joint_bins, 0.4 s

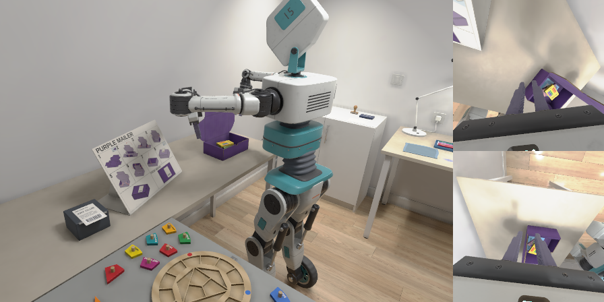R joints 89 18 -93 27 -66 90 -91, 625 -194 180, -10 36 -93, -98 -17 4, 34. L joints 91 62 -96 104 -81 65 -84, 481 228 168, 14 -35 -93, 81 -50 31, 20. Torso joints 393. Base. Camera -733 1110 734, 68 -61 -40, -65 -76 4

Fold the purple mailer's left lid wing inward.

129 128 128 128 128 128 128 68 126 105 134 61 159 113 171 40 127 128 128 128
